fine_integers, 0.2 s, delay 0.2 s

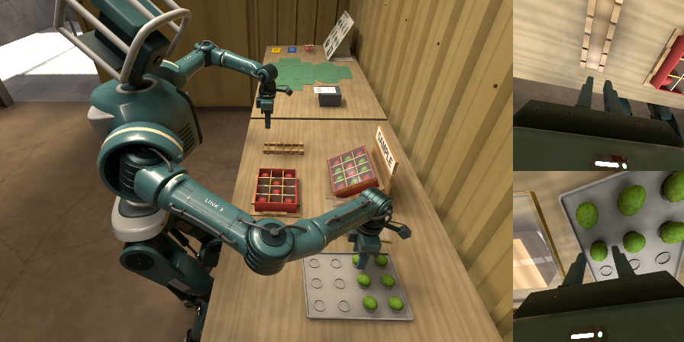R 559 -312 36, -1 -1 -100, -25 -97 1, 47. L 419 297 140, -1 -1 -100, -24 -97 1, 20. Base. Camera 224 -758 746, 10 78 -62, 99 -16 -4
55888,-31172,3635,31100,-3958,-164,4747,41895,29691,14008,31105,-3857,-93,1980,0,0,0

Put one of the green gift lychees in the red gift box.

55888,-31176,3664,31082,-4094,-164,2947,41922,29703,13988,31105,-3855,-92,1980,-8,20,0
